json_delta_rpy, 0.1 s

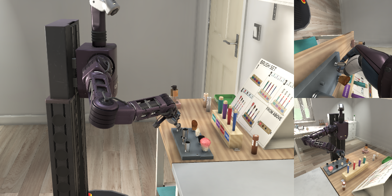R 402 -158 38, 59 25 -77, -38 92 0, 5, tips 12 26 104, 13 51 105, 5 36 61, -8 34 54, -18 33 49. Base. Camera 351 -1564 637, -5 95 -32, 100 6 1

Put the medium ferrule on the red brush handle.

{"arm": {"position": {"x": 0.8, "y": -0.6, "z": 8.1}, "grip": 0.00, "middle": {"middle_x": 0.0, "middle_y": 0.2, "middle_z": -1.1}, "little": {"little_x": -0.1, "little_y": 0.1, "little_z": -1.0}}}
